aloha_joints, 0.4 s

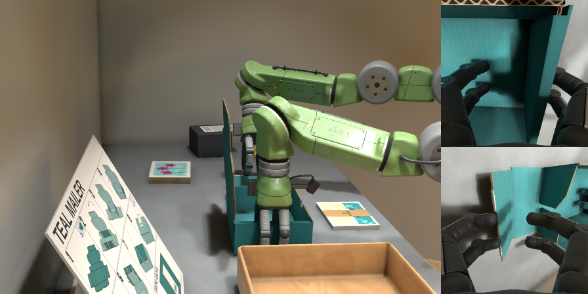R joints 4 16 60 19 74 -129 -58, 572 -118 59, -12 47 -88, -24 84 48, 35, tips 19 -29 129, 18 23 129, -18 22 129, -18 -28 129. L joints -2 -19 74 47 47 -127 -27, 493 173 15, 1 -3 -100, -26 97 -3, 69, tips 18 43 145, 18 -42 145, -18 -45 145, -18 43 145. Torso joints 672. Base. Camera 353 1311 517, 20 -94 -26, -98 -21 2
[-0.039, -0.325, 1.296, 0.821, 0.820, -2.222, -0.474, 0.55, 0.018, 0.043, 0.145, 0.018, -0.042, 0.145, -0.018, -0.045, 0.145, -0.018, 0.043, 0.145, 0.068, 0.281, 1.044, 0.324, 1.300, -2.258, -1.020, 0.28, 0.019, -0.029, 0.129, 0.018, 0.023, 0.129, -0.018, 0.022, 0.129, -0.018, -0.028, 0.129, 0.672, 0.000, 0.000, 0.000]

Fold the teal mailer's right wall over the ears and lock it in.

[-0.057, -0.310, 1.263, 0.812, 0.780, -2.200, -0.466, 0.65, 0.018, 0.043, 0.146, 0.018, -0.055, 0.147, -0.018, -0.049, 0.146, -0.018, 0.043, 0.145, 0.074, 0.299, 1.027, 0.299, 1.347, -2.256, -1.026, 0.26, 0.019, -0.025, 0.130, 0.018, 0.023, 0.129, -0.018, 0.024, 0.130, -0.018, -0.024, 0.130, 0.671, 0.000, 0.000, 0.000]
